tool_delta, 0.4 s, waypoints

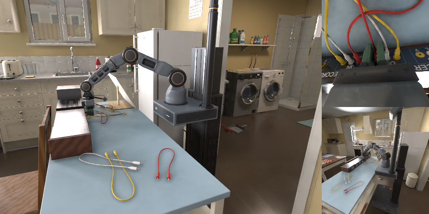R -460 423 1271, 1 100 1, 40 1 -92, 11. Base. Camera 472, 0 28 96, 100 -1 0

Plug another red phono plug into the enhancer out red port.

R490500499500499500489 B500500500
